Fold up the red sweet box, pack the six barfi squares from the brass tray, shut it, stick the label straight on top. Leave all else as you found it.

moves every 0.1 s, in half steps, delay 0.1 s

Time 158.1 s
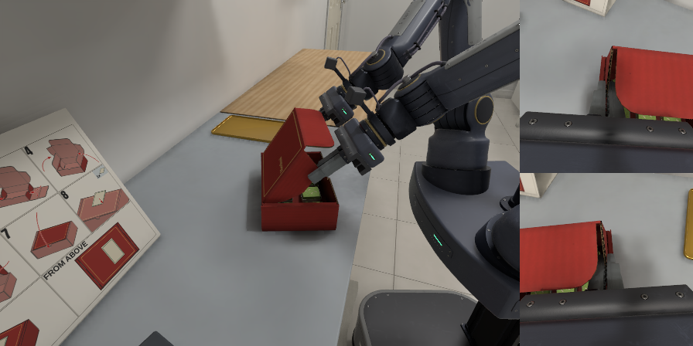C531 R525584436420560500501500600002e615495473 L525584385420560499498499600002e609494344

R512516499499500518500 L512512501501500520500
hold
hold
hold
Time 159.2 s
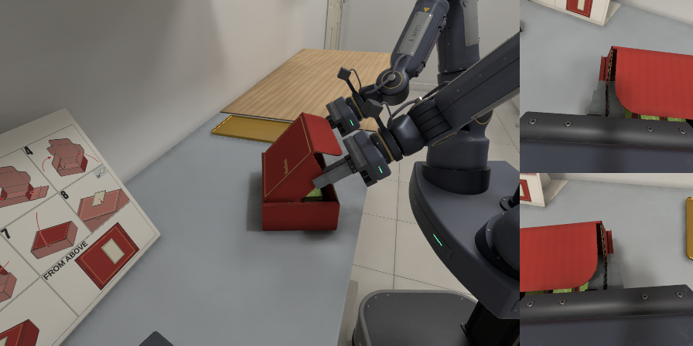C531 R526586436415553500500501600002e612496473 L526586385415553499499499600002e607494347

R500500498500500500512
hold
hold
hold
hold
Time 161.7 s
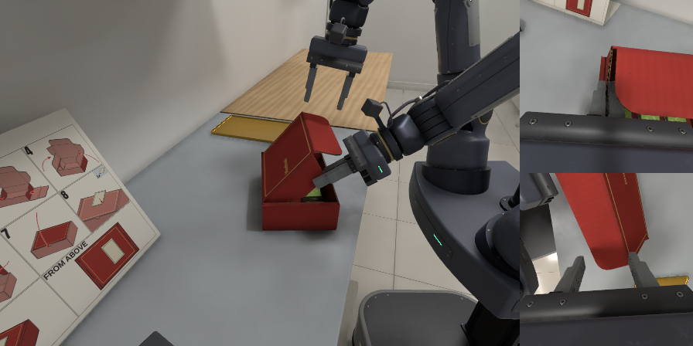C531 R533561421488599499402489516062e602497464 L526586385416554499499499600002e607494347

R480544469503472482500
R491552483
R498538496500498498500
R502516500
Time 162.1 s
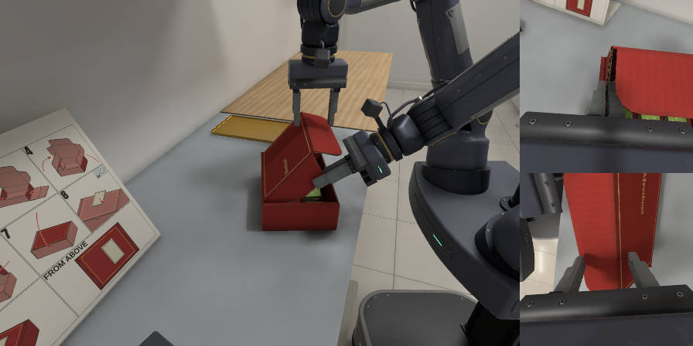C531 R529571415500600500400500499062e593500459 L527586385416554499499499600002e607494347

hold
hold
L502496500500500502514
L502496500500500502512
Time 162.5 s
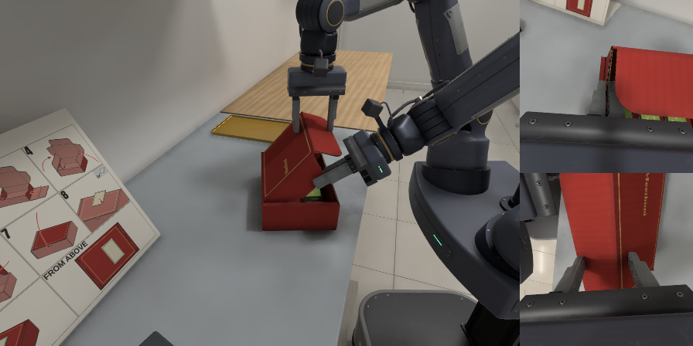C531 R529572415501600500400501499062e593500459 L527586385415553499499499600002e607494347

hold
hold
L502500500
hold
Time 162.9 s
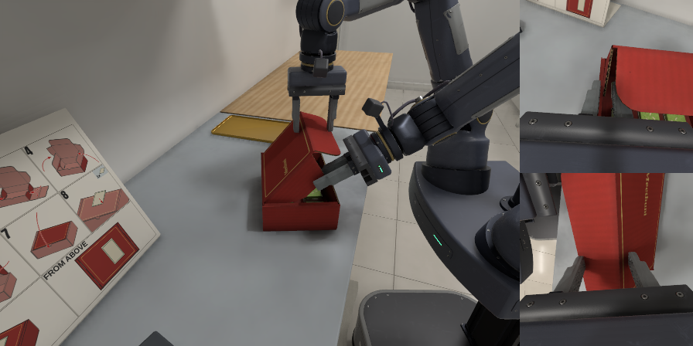C531 R529572415501600500400501499062e593500459 L527586385415553499499499600014e607494347

L512492497500500500516
L539470486
L554458471498502500500
L537462450490508497500
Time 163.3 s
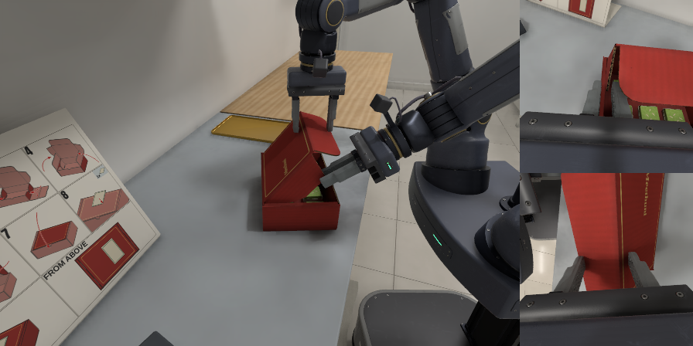C531 R529572415501600500400501499062e593500459 L533581382415553499499500600014e614493338

R500506500500500502500 L507476446476518497500
R492524500500500506500 L490486461460530494500
R486540501500500508500 L487488481450538493500
R482546501500500508500 L488488491446542491500
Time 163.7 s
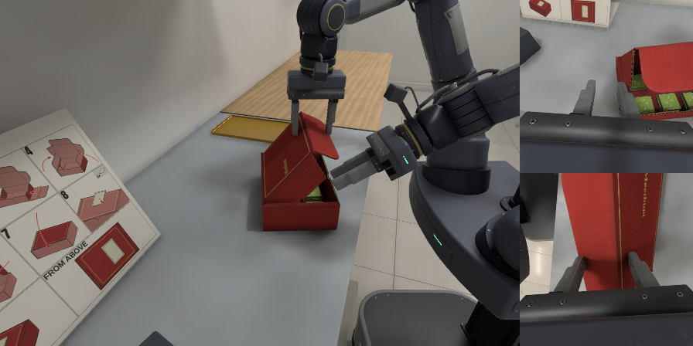C531 R527576415497600500400497499062e592501459 L532577374417556502519524595030e622495328

R486544501501500510500 L488490491446542491500
R496544502501500520500 L488490491444544493500
R506542500500500530500 L489488489444544493500
R514538501500500536500 L491488489444544491500
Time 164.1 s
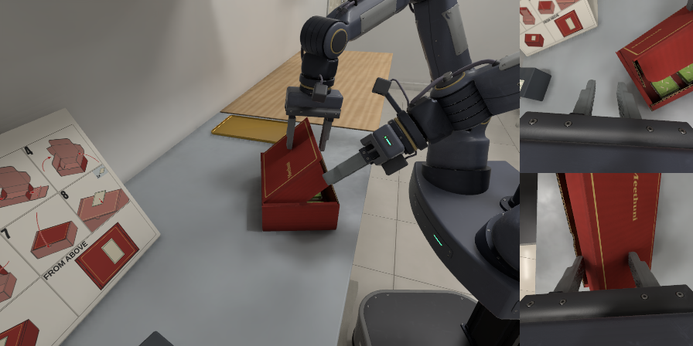C531 R526585415484599500401484499062e594500459 L530576372422562504547554570030e623495326

R514534501500500536500 L489488489446544491500
R512534501500500538500 L489488489444546493500
R510530501499500528500 L489490489444544493500
R512522501500500502500 L489490489444542493500
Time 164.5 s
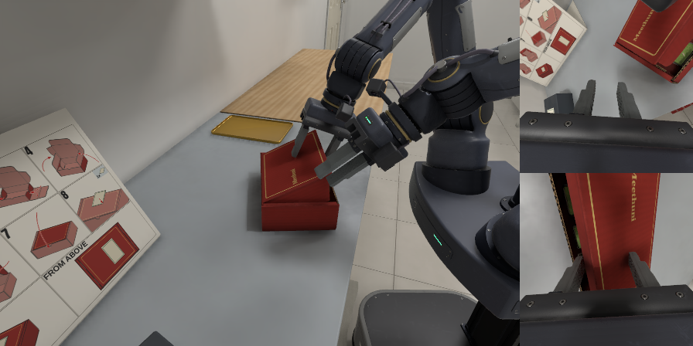C531 R528591415460592500408460499063e601497459 L527573369427568502566570528030e623495326

R512514501501500480500 L491490489454536494500
R510508501500500466500 L494492494472522497500
R508506500500500462500 L500496498490508497500
R508504500500500460500
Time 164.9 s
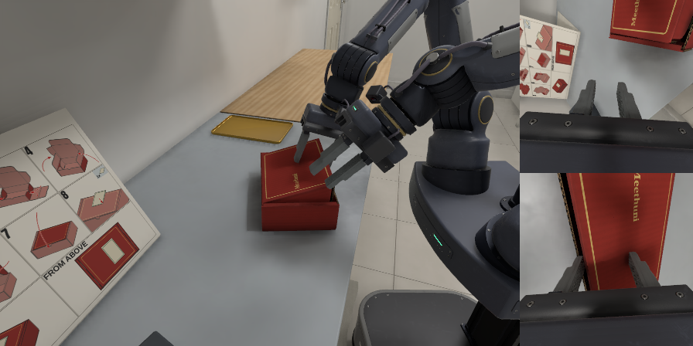C531 R530593415476597500403476499063e596499459 L525572368429571499571571501030e622495326

R508504500500500458500 L502500500
R506508500500500460500
R506514500500500466500
R506520500499500478500
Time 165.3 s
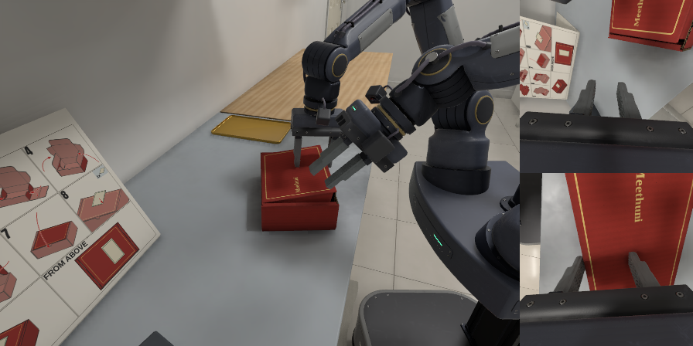C531 R530594415501600501400501499063e587503457 L525572368430571499571570501030e622495326

R504522500499500488500
R504516500
R502494500
R500462502
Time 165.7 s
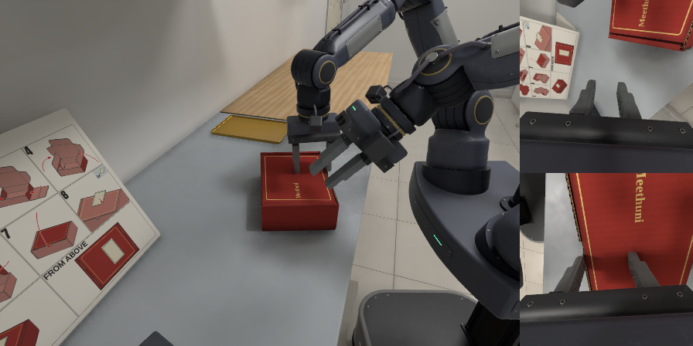C531 R531597415506600500400506499062e584505457 L525572368430571499571570501030e622495326

R490436505500500500460
R473430513500500502460
R453438522500500504460
R436448531500500506500
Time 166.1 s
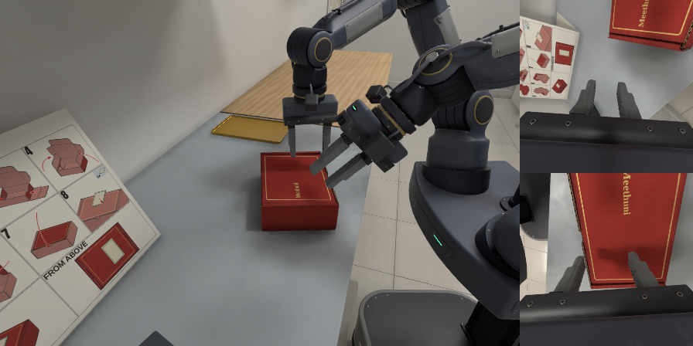C531 R525584418505600500400505500057e586504458 L525572368430571499571570501030e622495326

R426450534500500506460
R426452534500500506460
R436458529500500506472
R465476518
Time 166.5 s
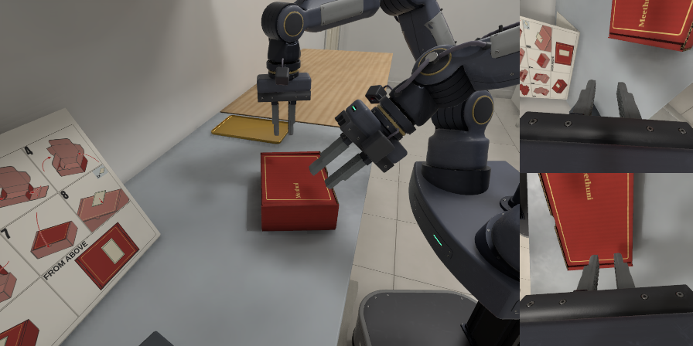C531 R510575424501600500400501500006e580508458 L525572368430571499571570501030e622495326

hold
hold
R502498500500500502500
hold
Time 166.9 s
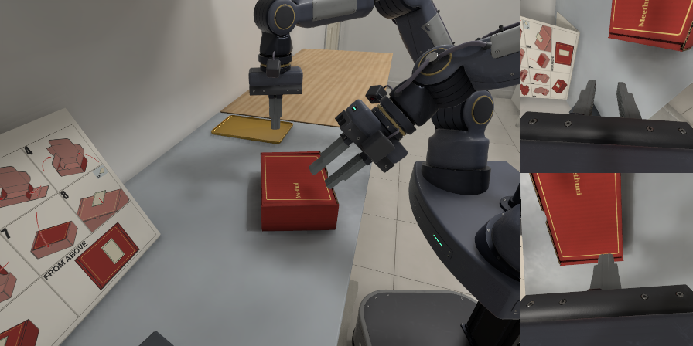C531 R509574425500600500400500499000e580508458 L525572368430571499571570501030e622495326

hold
hold
hold
hold
L502500500
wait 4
L498498500502498502500
L490496499508496504500
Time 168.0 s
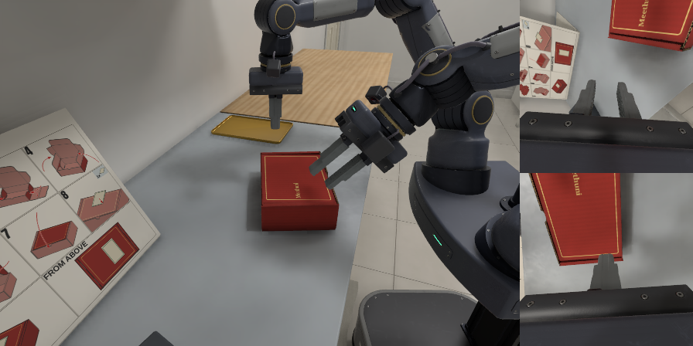C531 R509574425500600500400500499000e580508458 L525573368429571499571571502030e622495326

L480492499514492505500
L470488496520488505500
L458486496526484507500
L448484491534480510500
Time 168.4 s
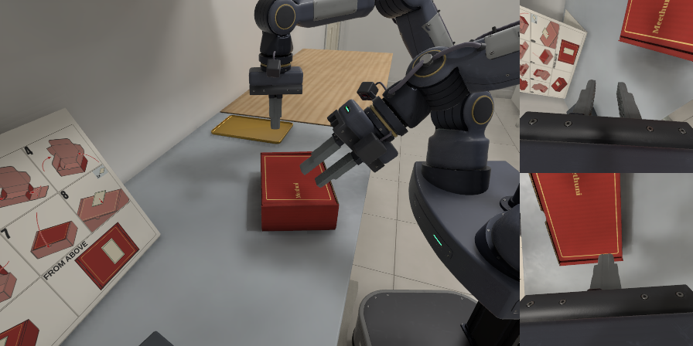C531 R509574425500600500400500499000e580508458 L519571367426568503567572517030e620495328

L443482487540476510500
L433480480545474512500e472500509
L427478476549474513500e466504506
L426480468554474511500e464504504
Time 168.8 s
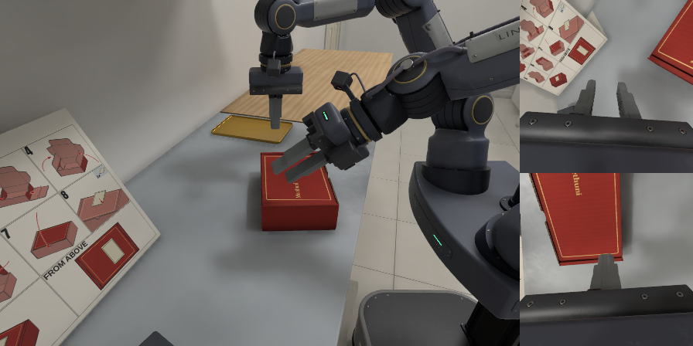C531 R509574425500600500400500499000e580508458 L505567364420560509556566550030e615495330

L424480462558474509500e460506504
L424482452562474509500e456510500
L427484442566476507500e454514496
L431488434568478506500e452516490
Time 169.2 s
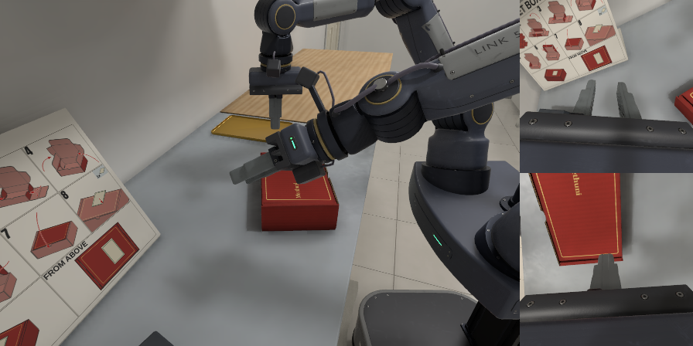C531 R509574425500600500400500499000e580508458 L489564354415549518540540583030e606497330

L438492425570478502500
L446496419570480500500
L456504414570484496500
L469510408568486494500e456532464
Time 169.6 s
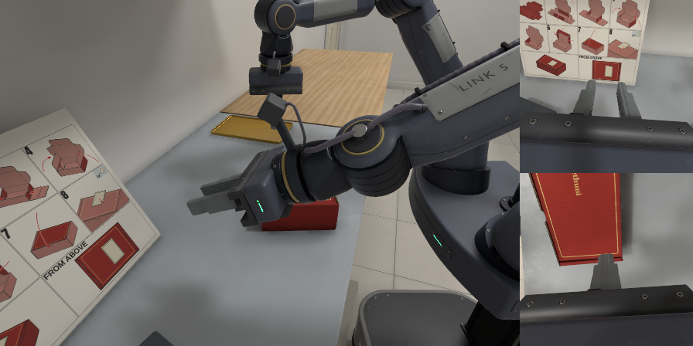C531 R509574425500600500400500499000e580508458 L477564338412538528527494596030e596501326

L479516403571486490500e460536454
L493520400569488486500e465538450
L505524402567492483500e468540452
L519530403565494481500e475542449
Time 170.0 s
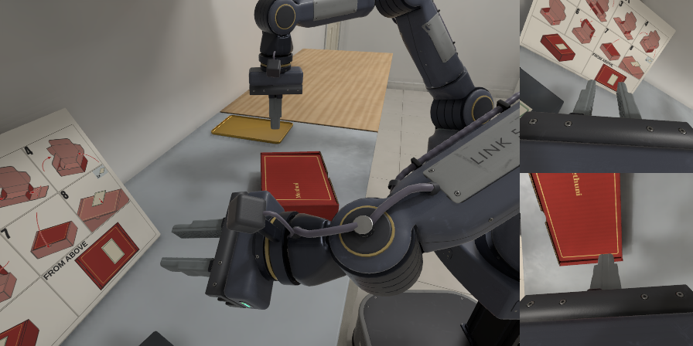C531 R509574425500600500400500499000e580508458 L474569317413531537516447583030e589509316

L529532407561494479500e481542449
L537530412557496477500e489542449
Re501500490 L542530416553496477500e493542450
L546528424549496479500e496538454
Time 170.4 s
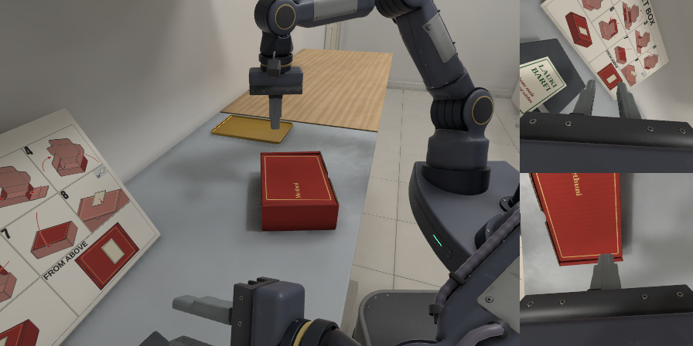C531 R509574425500600500400500500000e580508457 L481575299416527547503416554030e587517306

L550528431545498478500e500534458
L551526441541498478500e502532460
L547520450533498482500e506528466
L542516460527498483500e505524472
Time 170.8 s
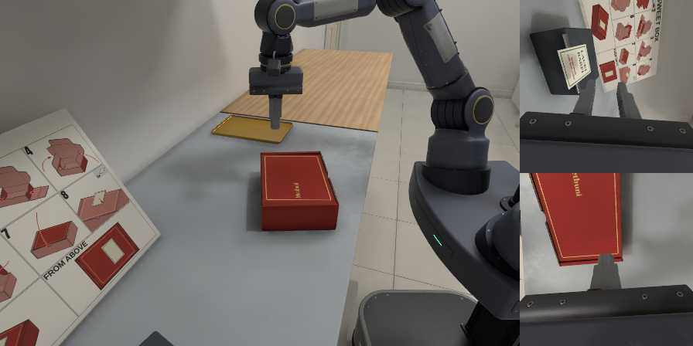C531 R509574425500600500400500499000e581507457 L491581285419525553488404527030e588523298

L536512468523500487500e505522478
L529510475517500489500e503518482
L521506485510500493500
L510500495
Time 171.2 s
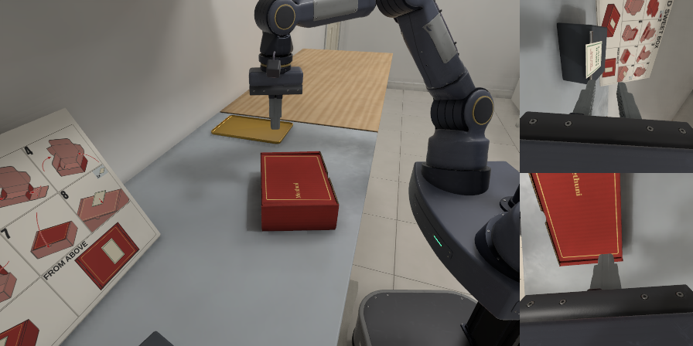C531 R509574425500600500400500499000e581508457 L497584280421525556480403515030e589526294

L504498500502500500500
hold
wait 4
L502496504
hold
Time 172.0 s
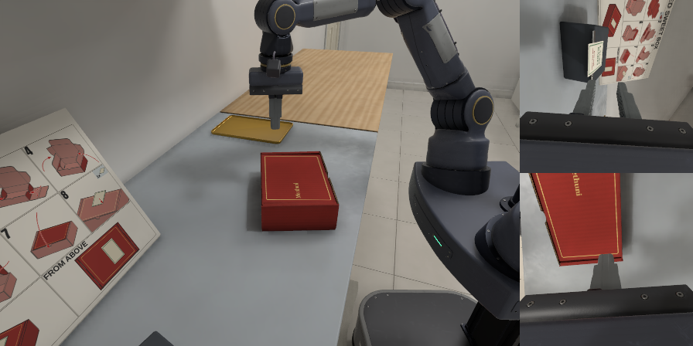C531 R509574425500600500400500499000e581507457 L497584279421524556480403514030e589526294

hold
hold
L478520505
L454542508498502500500
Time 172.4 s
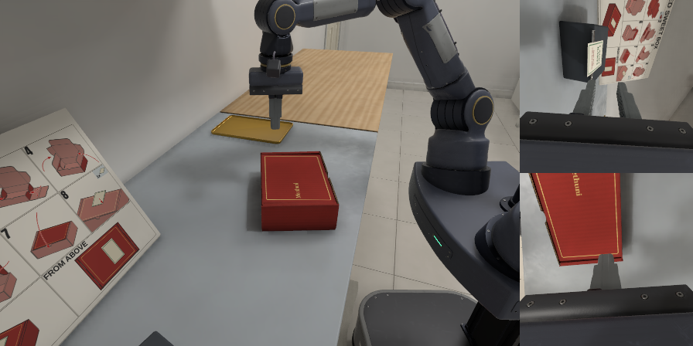C531 R509574425500600500400500499000e581507457 L496585280421524556480403514030e588528294

L443550513500504500500
L451538515
L459526520
L469514522
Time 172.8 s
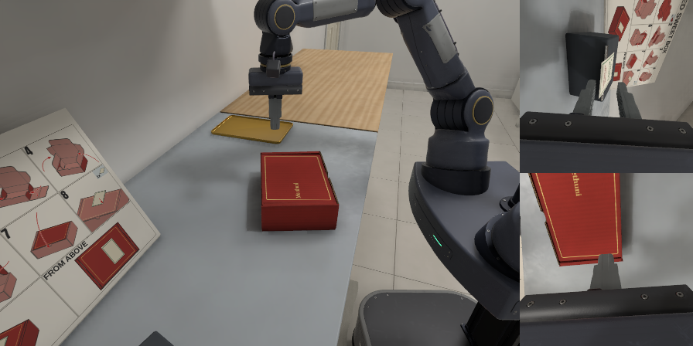C531 R509574425500600500400500499000e581507457 L485594282422524558480403514030e580537293

L481504515
hold
L502496502
L504496502498500500470
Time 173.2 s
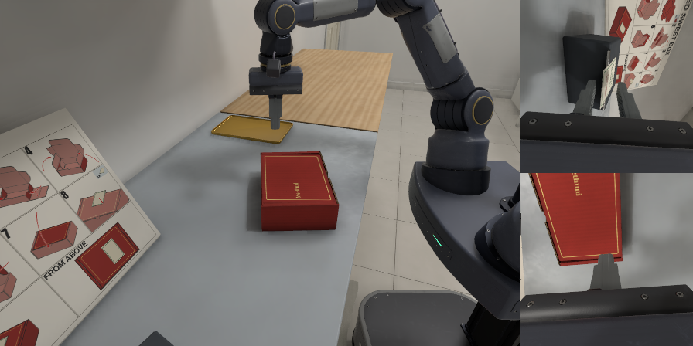C531 R509574425500600500400500499000e581507457 L482595284422524557480403514030e579538294

hold
L502498502
hold
hold
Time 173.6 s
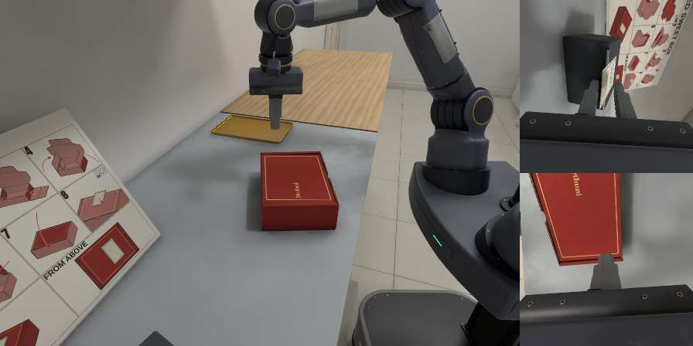C531 R509574425500600500400500499000e581507457 L482595284422525557480403515007e579538294

hold
L502500502500500500500
hold
hold
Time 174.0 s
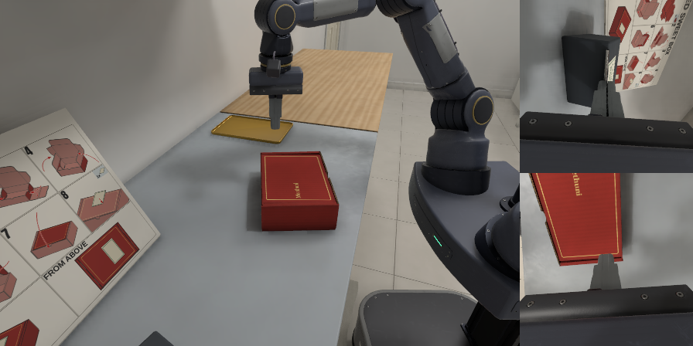C531 R509574425500600500400500499000e581507457 L482594284422524557481403514000e579538294

L502480502
L504458504
L507436516500498502500
L512436533500496500500
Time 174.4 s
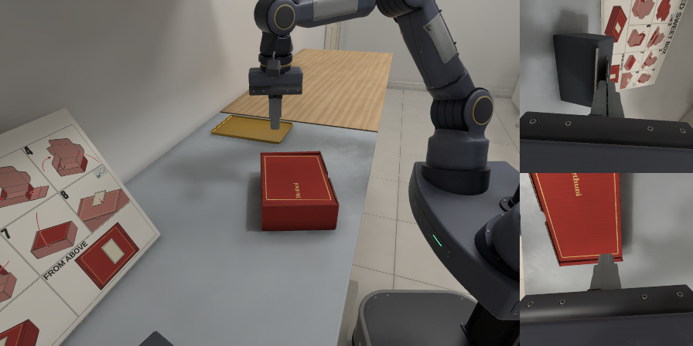C531 R509574425500600500400500499000e581507457 L483588285421524557481403514000e580533296

L523456561500492500500
L531482588500488500500
L537498602500486500500
L538500608500486500500
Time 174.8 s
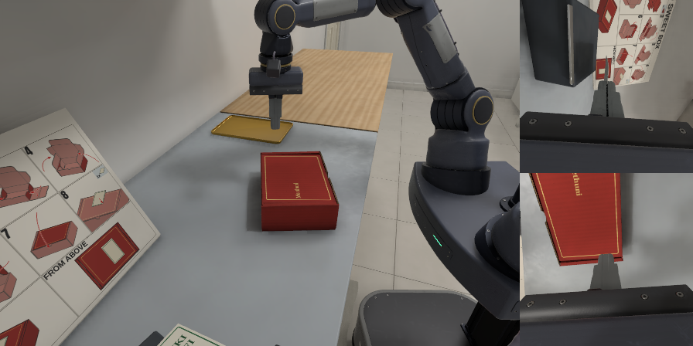C531 R509574425500600500400500499000e581507457 L488582301417524550480403513000e589518303

L539500606500486500500
L539500606500486500500
L539500604500486500500
L539502604500486500500
